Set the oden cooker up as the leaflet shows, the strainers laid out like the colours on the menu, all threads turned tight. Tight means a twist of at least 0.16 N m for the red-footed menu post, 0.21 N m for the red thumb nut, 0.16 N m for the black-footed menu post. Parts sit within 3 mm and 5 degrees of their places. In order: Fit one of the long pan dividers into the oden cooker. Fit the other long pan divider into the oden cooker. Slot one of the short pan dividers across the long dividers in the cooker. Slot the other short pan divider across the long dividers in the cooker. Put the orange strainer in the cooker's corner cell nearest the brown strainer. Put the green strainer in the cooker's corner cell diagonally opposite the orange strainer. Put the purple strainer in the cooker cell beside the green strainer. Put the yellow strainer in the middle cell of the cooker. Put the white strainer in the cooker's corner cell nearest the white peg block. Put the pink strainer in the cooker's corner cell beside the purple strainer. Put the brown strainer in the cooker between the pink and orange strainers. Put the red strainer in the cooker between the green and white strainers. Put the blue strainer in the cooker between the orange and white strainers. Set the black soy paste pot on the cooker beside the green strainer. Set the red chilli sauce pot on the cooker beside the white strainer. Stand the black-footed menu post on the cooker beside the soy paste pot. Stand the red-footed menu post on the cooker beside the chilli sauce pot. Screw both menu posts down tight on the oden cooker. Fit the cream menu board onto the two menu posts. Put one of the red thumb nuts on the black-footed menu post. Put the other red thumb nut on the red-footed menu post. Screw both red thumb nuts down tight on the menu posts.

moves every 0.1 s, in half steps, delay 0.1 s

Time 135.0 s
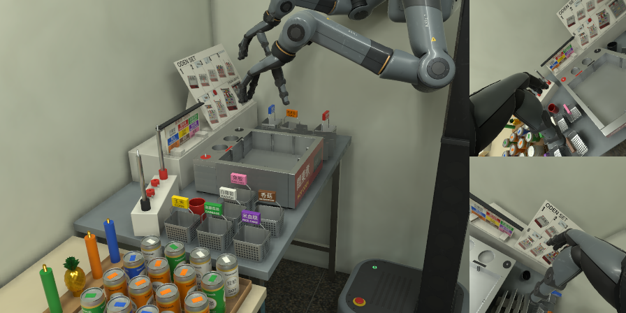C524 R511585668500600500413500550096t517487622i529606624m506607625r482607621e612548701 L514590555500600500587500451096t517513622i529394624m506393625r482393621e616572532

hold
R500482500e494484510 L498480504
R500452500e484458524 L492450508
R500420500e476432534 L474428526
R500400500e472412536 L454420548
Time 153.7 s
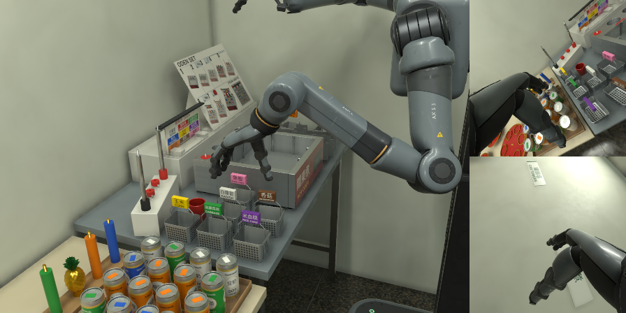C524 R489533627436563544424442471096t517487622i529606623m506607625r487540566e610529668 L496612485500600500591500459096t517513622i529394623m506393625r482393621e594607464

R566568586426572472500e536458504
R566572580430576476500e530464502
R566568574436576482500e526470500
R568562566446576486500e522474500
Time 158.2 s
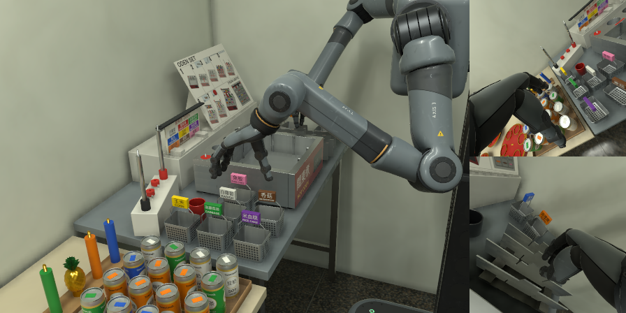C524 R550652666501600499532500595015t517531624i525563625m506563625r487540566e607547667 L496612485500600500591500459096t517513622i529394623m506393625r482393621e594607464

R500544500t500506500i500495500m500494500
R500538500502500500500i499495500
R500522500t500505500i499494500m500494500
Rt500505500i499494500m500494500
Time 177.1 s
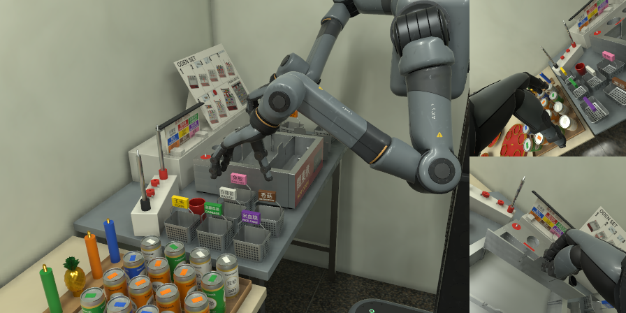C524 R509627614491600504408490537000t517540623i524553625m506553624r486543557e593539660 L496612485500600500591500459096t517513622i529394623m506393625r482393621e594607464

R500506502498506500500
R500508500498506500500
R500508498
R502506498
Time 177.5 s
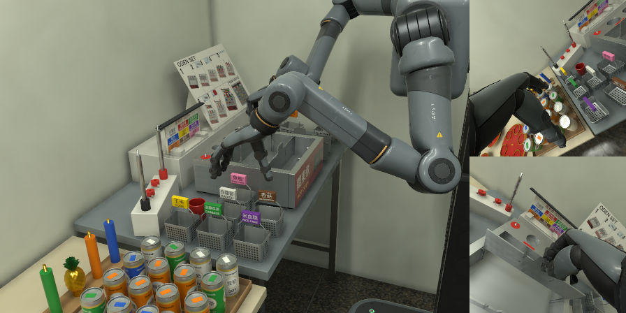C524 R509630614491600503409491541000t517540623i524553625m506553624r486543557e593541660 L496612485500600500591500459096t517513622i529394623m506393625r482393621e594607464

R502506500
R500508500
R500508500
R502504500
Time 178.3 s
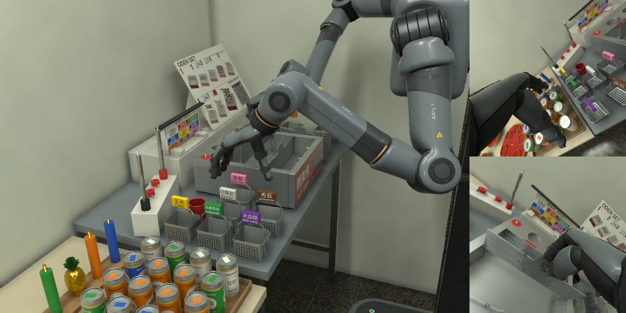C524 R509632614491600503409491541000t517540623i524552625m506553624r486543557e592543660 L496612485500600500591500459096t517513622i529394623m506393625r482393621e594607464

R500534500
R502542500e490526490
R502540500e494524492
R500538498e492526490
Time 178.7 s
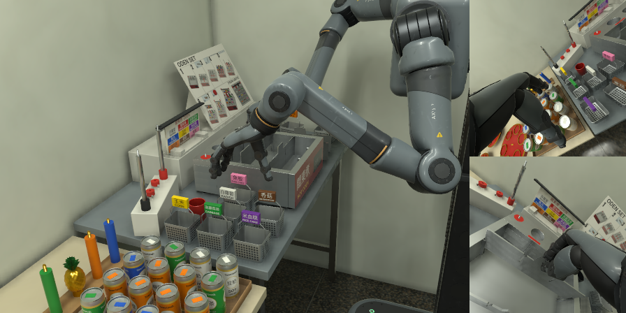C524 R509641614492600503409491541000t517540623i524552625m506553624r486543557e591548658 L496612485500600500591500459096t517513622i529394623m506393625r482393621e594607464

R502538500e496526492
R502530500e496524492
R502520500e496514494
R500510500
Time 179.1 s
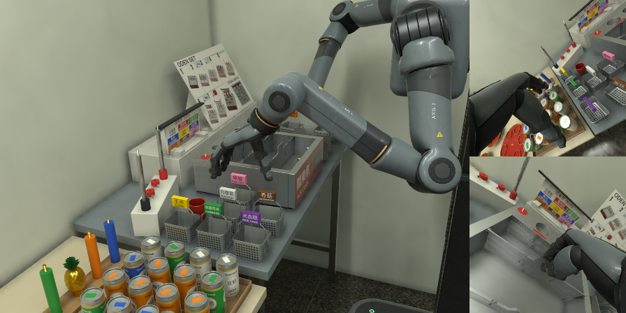C524 R509648614491600503409491541000t517540623i524552625m506553624r486543557e590553657 L496613485500600500591500459096t517513622i529394623m506393625r482393621e594607464

hold
hold
hold
R502502500t504522491i499484493m500491496
Rt501508498i500495498m500497499
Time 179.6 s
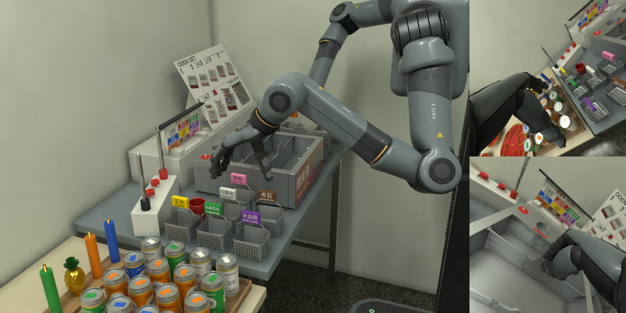C524 R509649614491600503409491541000t517540623i524552625m506553624r486543557e590553657 L496612485500600500591500459096t517513622i529394623m506393625r482393621e594607464

Rt500499500i500501500m500501500
Rt500499500i500501500
Rt500499500i500502500m500502500
Rt500498500i500502500m500502500
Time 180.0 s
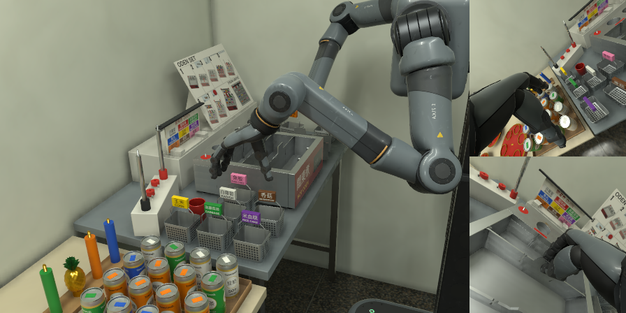C524 R509649614491600503409491541001t517537624i524555625m506555624r486543557e590554657 L496612485500600500591500459096t517513622i529394623m506393625r482393621e594607464

Rt500495499i501509500m500506499r500499501
Rt500490500i501511500m500509500r500499505
Rt500493500i501508499r500497507
Rr500498507
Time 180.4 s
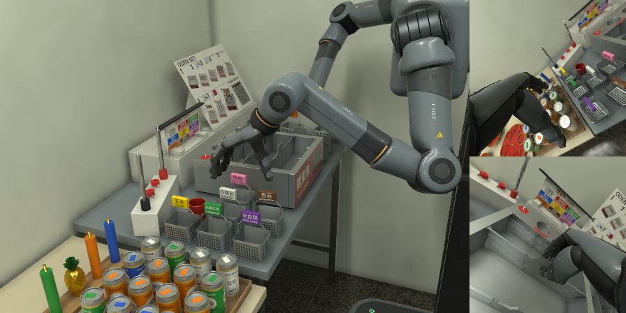C524 R509649614491600503409491541018t517529623i525565625m506563624r487541561e590554657 L496612485500600500591500459096t517513622i529394623m506393625r482393621e594607464

Rr500499505
Rm500501500
hold
Rr500500501
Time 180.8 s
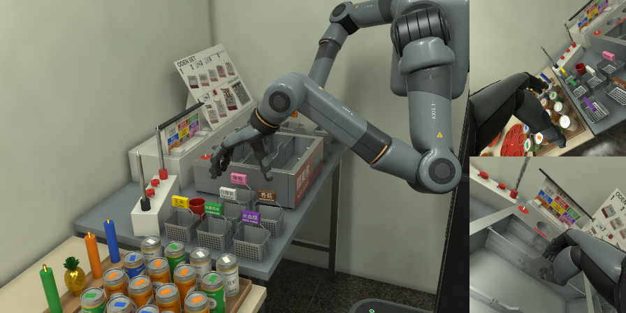C524 R509649614491600503409491541020t517529623i525565624m506565625r487540566e590554657 L496612485500600500591500459096t517513622i529394623m506393625r482393621e594607464

hold
hold
hold
hold
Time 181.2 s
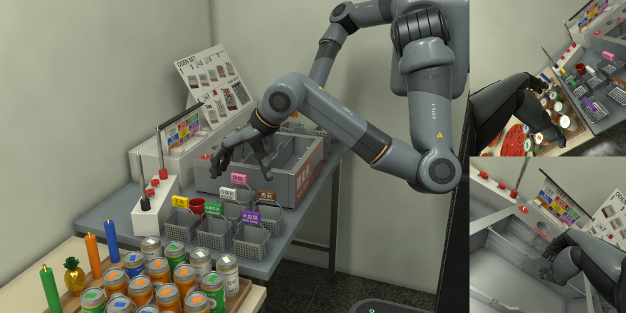C524 R509649614491600503409491541020t517529623i525565624m506565625r487540567e590554657 L496612485500600500591500459096t517513622i529394623m506393625r482393621e594607464

R506472506500492500500t500502500i500498500m500498500
R512450514502484500500t501505499i500499500m500497499r500500499
R522462528502470498500t500501500m500498500r500501500
R534488538502458496500t500504499i500499500m500498499r500500499e546458534
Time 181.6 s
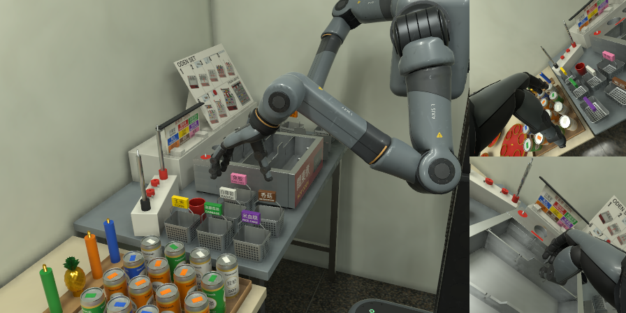C524 R512642617492600503405491529015t517532623i525564624m506563624r487540566e595547661 L496613485500600500591500459096t517513622i529394623m506393625r482393621e594607464

R538500544502454496500t501511497i500495499m500495498r500500498
R538502544502452496500t500499500i500501500m500500501r500500501
R536504542502452496500t500503500i500498500m500498500r500500499
R536504542502454496500t499493502i500501501m500503501r500500501
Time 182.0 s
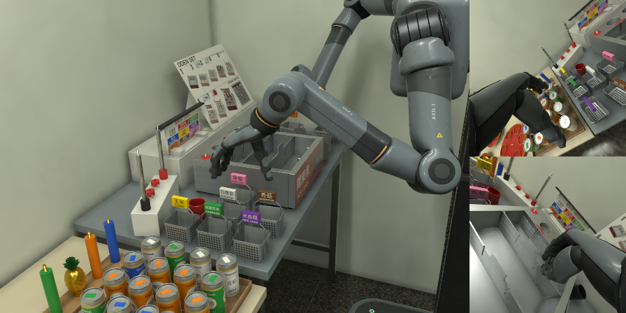C524 R520642626493600503400493493010t517535622i525563624m506561624r487540566e607541668 L496612485500600500591500459096t517513622i529394623m506393625r482393621e594608464

R538504542502454496500r500500501
R538504542500452496500
R538504544500452496500
R538502544502452496500
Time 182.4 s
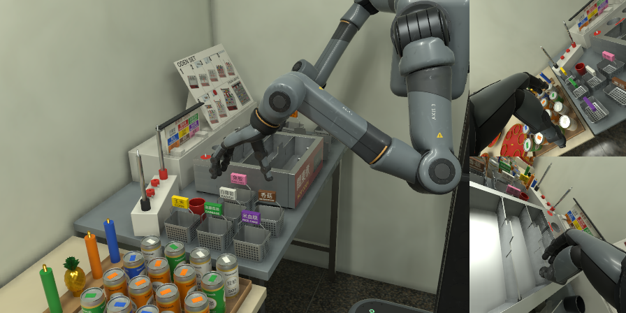C524 R529643636495600502409496458016t516531623i525563625m506563624r487540567e616539670 L496612485500600500591500459096t517513622i529394623m506393625r482393621e594608464

R536502542500454496500
R536502540500454496500
R538504540500452496500
R538504542500452496500
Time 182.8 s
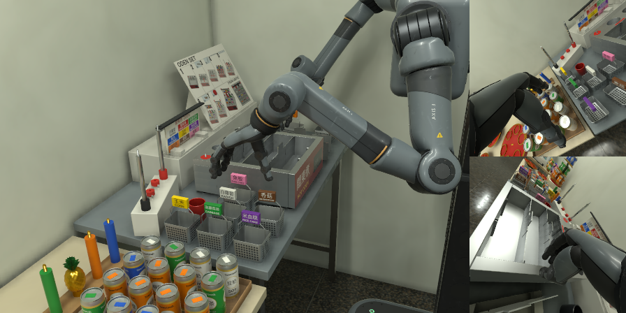C524 R537644645497600501430499428016t516531623i525563625m506563624r487540567e619538671 L496612485500600500591500459096t517513622i529394623m506393625r482393621e594608464

R536504542500454496500
R536506540500454496500
R534516536500458496500
R528524530500464496500
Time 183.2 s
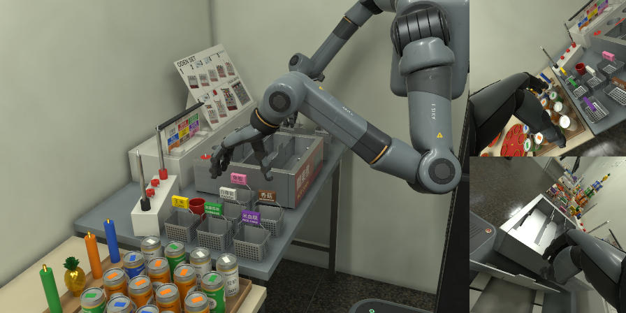C524 R545646654498600500459500409016t516531623i525563625m506563624r487540567e618540671 L496612485500600500591500459096t517513622i529394623m506393625r482393621e594608464

R516528518500478498500
R506528506500492498500
R502516500
R500504500
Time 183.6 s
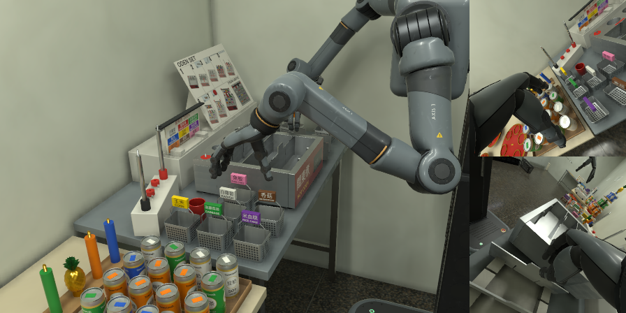C524 R548651656500600500468500405016t516531623i525563625m506563624r487540567e615544670 L496612485500600500591500459096t517513622i529394623m506393625r482393621e594608464

hold
hold
R502520498
R502540498500502500500t500503500i500497500m500498500
R502546500t500505500i500495500m500495500
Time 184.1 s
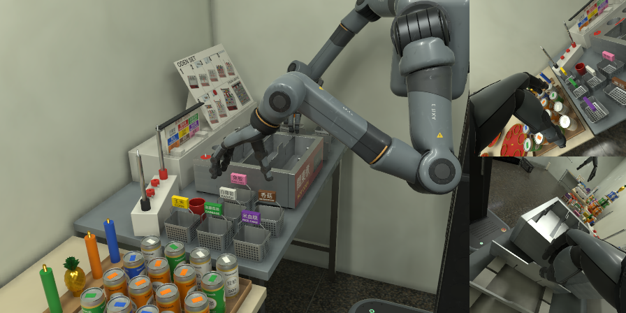C524 R548655656500600500468500405015t516531623i525562625m506563624r487540567e614547670 L496612485500600500591500459096t517513622i529394623m506393625r482393621e594608464

R500538502i500495500
R500522500t500504500i499495500m500495500
R500506498t500504500i499495500m500495500
Rt500504500i499494500m500495500
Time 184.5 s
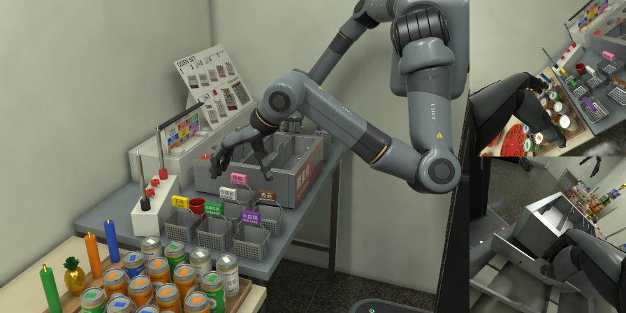C524 R548661656500600500467500406003t517537623i524556625m506556625r487540567e613551669 L496612485500600500591500459096t517513622i529394623m506393625r482393621e594608464

Rt500504500m500495500
Rt501505499i500497499m500498499
Rt502517493i499492496m500493496r500500497
Rt504528486i499486493m500488492
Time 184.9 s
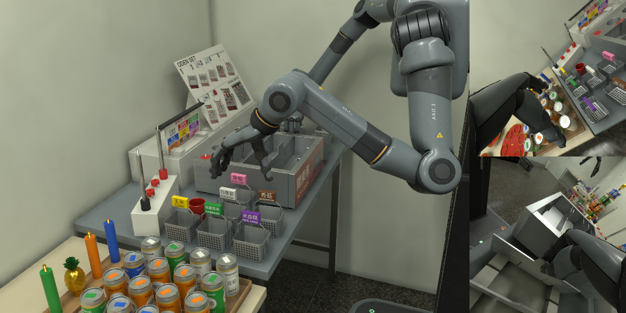C524 R548660656500600500467500406000t516539623i524553625m506554624r487540566e613551669 L496612485500600500591500459096t517513622i529394623m506393625r482393621e594608464

Rt505530485i499484493m500486492r500500497
R500494500i499484493m500486492r500500497
R500464500r500500497
R498430500r500500497
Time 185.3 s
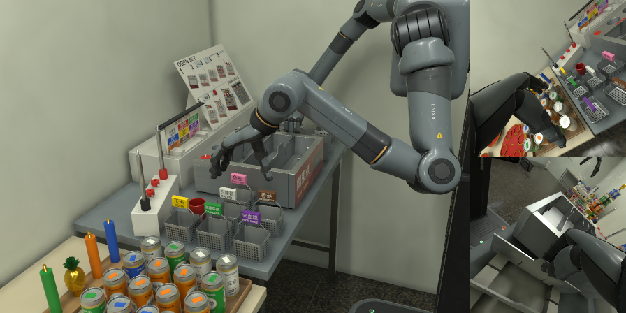C524 R548658656500600500467500405000t516540623i524553625m506553624r487541562e614549669 L496612485500600500591500459096t517513622i529394623m506393625r482393621e594608464

R496396496r500500497
R496378490
R486378474498502500500i499483492r500501497
R474392454496502500500
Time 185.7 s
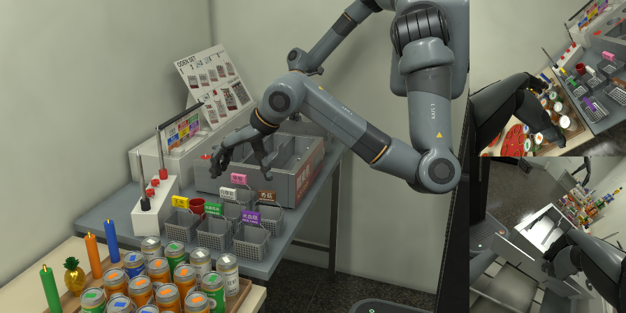C524 R546634654499600500467500406000t516540623i524553625m506553624r487541558e620534671 L496612485500600500591500459096t517513622i529394623m506393625r482393621e594608464

R458416430496502502500
R447442412496504502500r500501499e470472490
R439462398494504502500
R437476396494506502500
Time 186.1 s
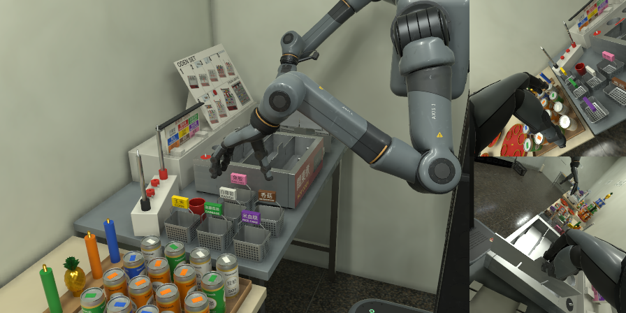C524 R536621636498600497464497407000t516540623i524553625m506553624r487542557e616527669 L496612485500600500591500459096t517513622i529394623m506393625r482393621e594607464

R437484394494506502500
R437484394494506502500
R437484394494506504500
R441492400496504504500
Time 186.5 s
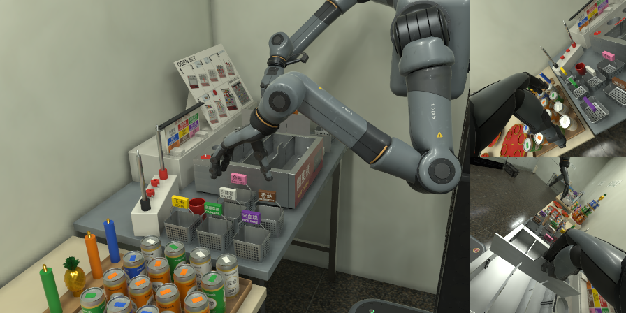C524 R522618613497600494460493409000t516540623i524553625m506553624r486542557e602528665 L496612485500600500591500459096t517513622i529394623m506393625r482393621e594607464

R452518418496504502500
R466542444496504502500
R484546472
R496534492
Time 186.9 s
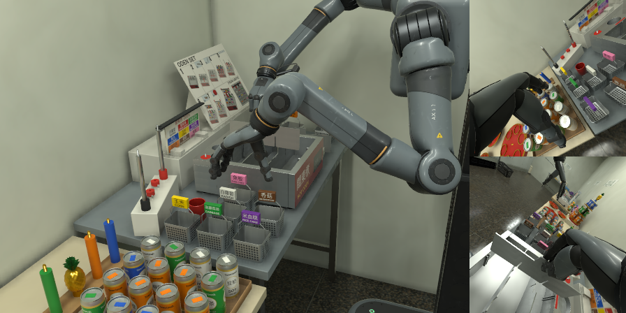C524 R514625599496600491459491409000t516540623i524553625m506553624r486542557e592535659 L496613485500600500591500459096t517513622i529394623m506393625r482393621e594607464

R500516502
hold
R502498500
hold
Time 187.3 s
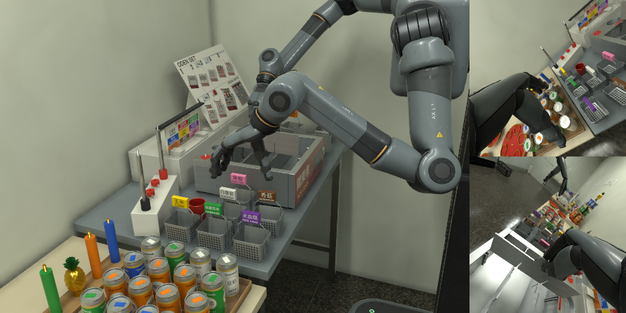C524 R514627599496600491458490410000t516540623i524553625m506553624r486542557e591537659 L496612485500600500591500459096t517513622i529394623m506393625r482393621e594607464

hold
hold
hold
R502500500
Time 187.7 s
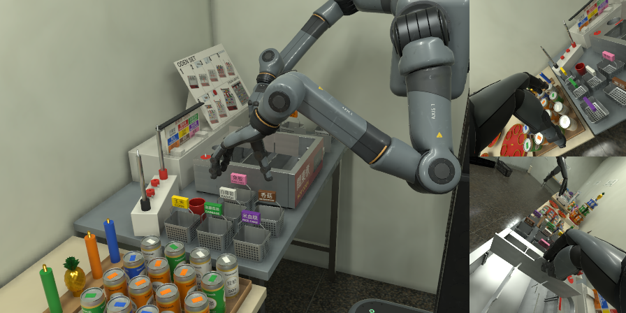C524 R514627599495600491458490410000t516540623i524553625m506553624r486542557e591537659 L496612485500600500591500459096t517513622i529394623m506393625r482393621e594607464

R502504502502496498500
R502506502
R502506502500498498500
R502508500
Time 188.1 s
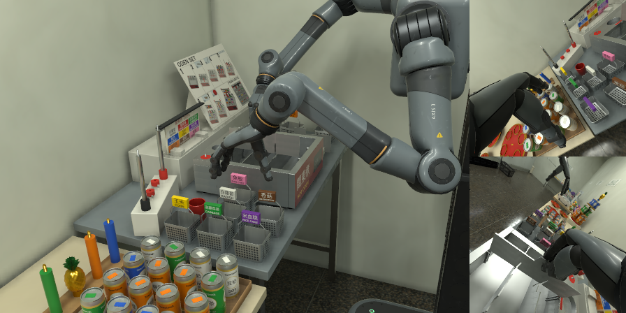C524 R514629600497600492460491409000t516540623i524553625m506553624r486542557e591538659 L496612485500600500591500459096t517513622i529394623m506393625r482393621e594607464

R500508500
R500508498
R502508500
R502506500
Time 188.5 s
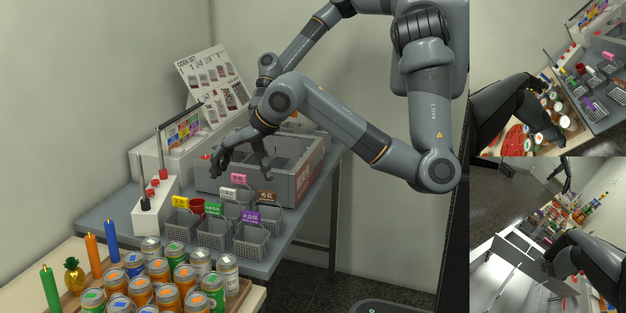C524 R514631600497600491460491409000t516540623i524553625m506553624r486542557e590540658 L496612485500600500591500459096t517513622i529394623m506393625r482393621e594607464

hold
R500498500
hold
hold
R502516500
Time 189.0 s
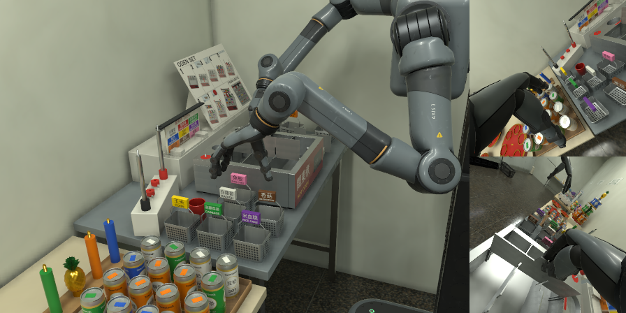C524 R514632600497600491460491409000t516540623i524553625m506553624r486542557e590540658 L496612485500600500591500459096t517513622i529394623m506393625r482393621e594607464

R502534500
R502542500
R500540502
R502540502
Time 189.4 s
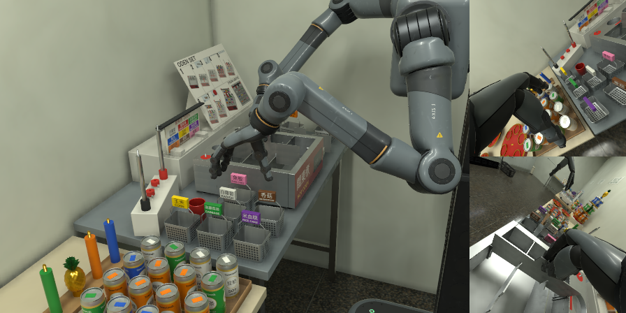C524 R514640600497600491460491409000t516540623i524553625m506553624r486542557e589547657 L496612485500600500591500459096t517513622i529394623m506393625r482393621e594607464

R502538500
R502532502
R502522502
R502510502
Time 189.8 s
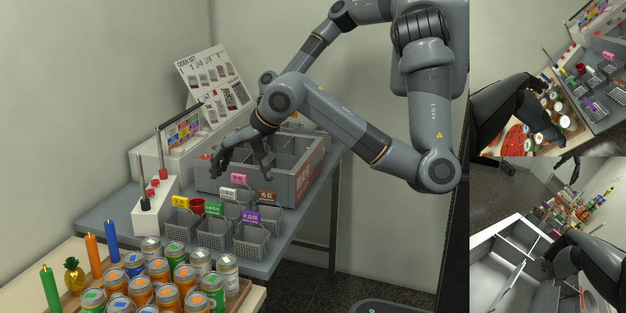C524 R514648600497600491460491409000t516540623i524553625m506553624r486542557e589552656 L496612485500600500591500459096t517513622i529394623m506393625r482393621e594607464

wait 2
R502500502t504522491i499487494m500490495
Rt501508497i500495498m500496498
Rt500499500i500501500m500501500
R500500502t500499500i500501500m500501500
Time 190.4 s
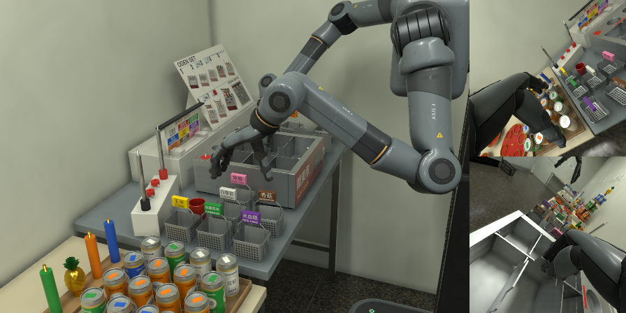C524 R514649600497600491460491409000t516540623i524554625m506554624r486542557e589553656 L496612485500600500591500459096t517513622i529394623m506393625r482393621e594607464

Rt500498500i500501500m500501500
Rt500498500i500502500m500502500
Rt500494500i501507499m500505499r500499502
Rt500491500i501511499m500510499r500499505
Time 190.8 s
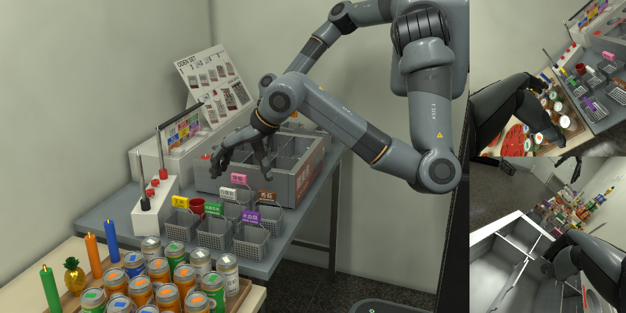C524 R514649600497600491460491409003t516537623i524557625m506557625r486542557e589553655 L496612485500600500591500459096t517513622i529394623m506393625r482393621e594607464

Ri501508499m500508500r500498506
Ri500504501r500499506
Ri500500501r500499505
hold
